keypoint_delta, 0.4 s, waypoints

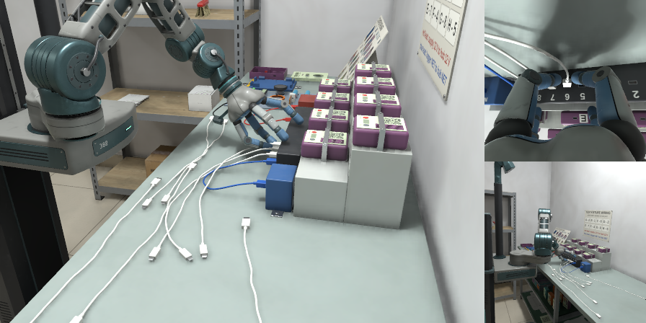R 78 423 1004, 64 71 -28, 75 -50 42, 87, tips 0 -23 158, 28 0 157, 0 83 158, -87 0 158. Base. Camera 1276, 0 44 90, 100 1 0

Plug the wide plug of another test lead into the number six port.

R483501490518500508505496542t500500500i499500500m500500500r500500500 B500500500
